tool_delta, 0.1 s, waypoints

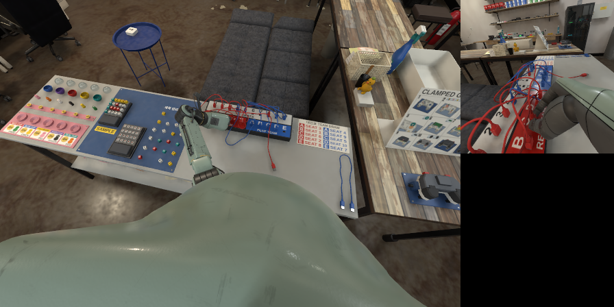R -31 786 627, 17 77 61, 95 4 -31, 0, tips 20 42 149, 22 69 150, 8 54 76, -13 51 67. Base. Camera 847, 0 88 47, 100 0 0

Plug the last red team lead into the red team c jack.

R500500500501499498501t500499500i500501500m500500500r500500500
